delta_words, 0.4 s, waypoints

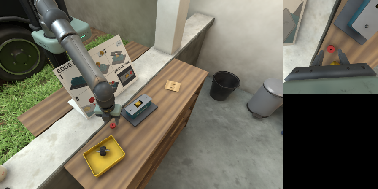R -149 684 419, 0 100 0, 100 0 -10, 46. Base. Camera 732, 0 75 66, 100 0 0

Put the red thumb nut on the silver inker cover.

R right 1 down 32 near 1 tipaway 0 close 2
